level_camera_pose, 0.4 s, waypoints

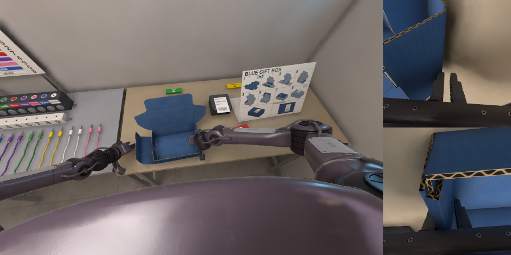R 31 750 365, -9 86 50, -98 1 -19, 24. L -295 721 301, 39 69 61, -79 59 -16, 10. Base. Camera 775, 0 87 50, 100 0 0
R508687341491586550402501481024 L426680325539569561421559484010 B500500500

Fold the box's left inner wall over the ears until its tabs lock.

R508689341491585552402502480024 L430675326548562562429569486046
